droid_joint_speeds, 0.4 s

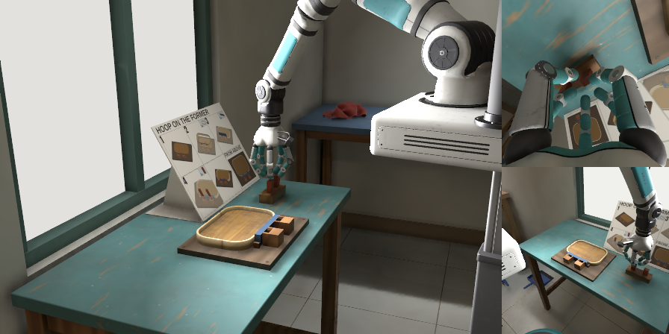R joints 18 57 88 0 36 -28, 618 -179 92, 0 0 -100, 98 18 0, 36, tips 0 -31 144, 22 -7 143, 14 19 143, -14 19 143, -22 -7 143. Torso joints 822. Camera -183 1170 582, 52 -80 -29, -84 -54 -1

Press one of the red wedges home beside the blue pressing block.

[-0.01, 0.12, -0.06, 0.00, -0.06, 0.01, 0.75, 0.000, 0.007, 0.000, -0.017, 0.006, 0.000, -0.008, -0.016, 0.000, 0.008, -0.016, 0.000, 0.018, 0.005, 0.000, 0.000]
